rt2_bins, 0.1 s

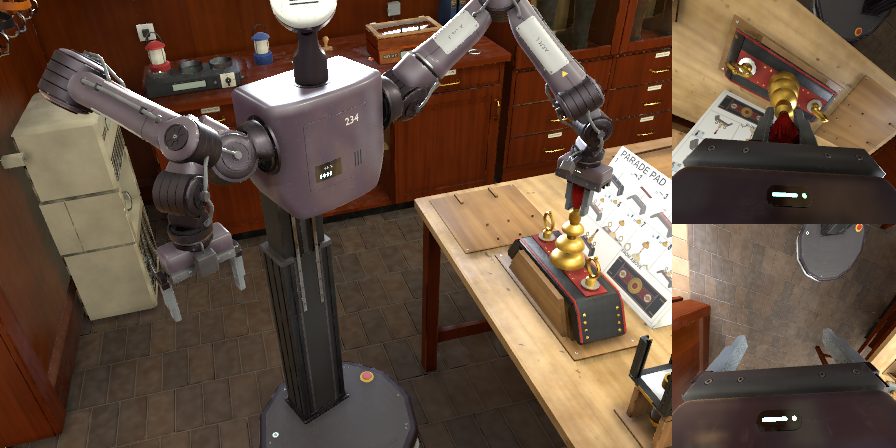R 284 -393 408, 0 0 -100, 0 100 0, 110. L 413 470 271, 0 0 -100, -100 -4 0, 28. Base. Camera 1049 -622 1061, -69 45 -57, 59 81 -7

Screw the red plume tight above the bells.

0 128 128 128 128 128 128 0 128 128 128 128 128 117 159 128 128 128
